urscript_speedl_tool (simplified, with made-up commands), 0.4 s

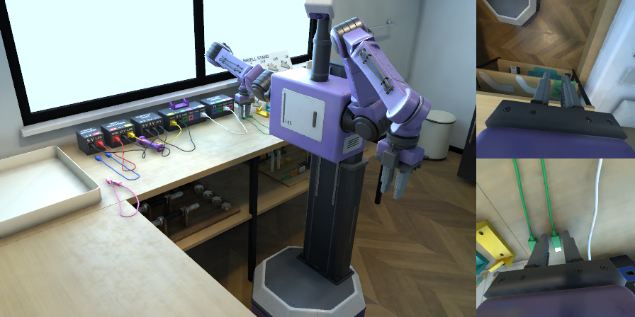R 34 782 2068, -3 100 4, -84 0 -54, 30. L 379 524 878, 0 100 0, 63 0 -77, 24. Base. Camera 801, 0 45 89, 100 0 0

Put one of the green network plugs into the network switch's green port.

right: speedl(in_tool([0.000, 0.000, 0.000, 0.00, 0.00, 0.00]), a=5)
right: rq_move(248)
left: speedl(in_tool([0.000, 0.000, 0.000, 0.00, 0.00, 0.00]), a=5)
left: rq_move(191)
set_base([0.000, 0.000, 0.000])
